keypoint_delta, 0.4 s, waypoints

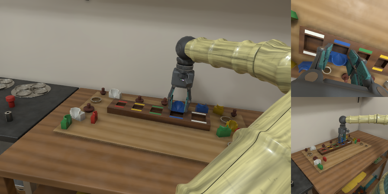R 162 380 766, -1 100 0, -98 -1 22, 52. Base. Camera 461, 3 42 91, 100 -7 0

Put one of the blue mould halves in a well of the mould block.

R501509497493501504504500501 B500500500
